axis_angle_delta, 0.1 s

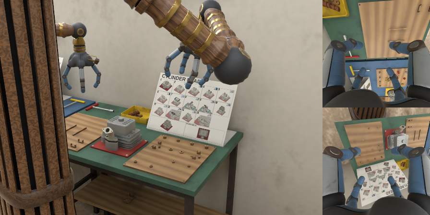R 548 -69 361, -17 27 -95, 56 82 13, 124, tips 0 -72 179, 71 0 178, 0 72 178, -71 0 179. L 418 552 201, 0 0 -100, -47 -88 0, 109, tips 0 64 179, 64 0 179, 0 -64 179, -64 0 179. Base. Camera -496 -1126 807, 61 70 -36, 76 -65 0

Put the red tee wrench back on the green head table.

done
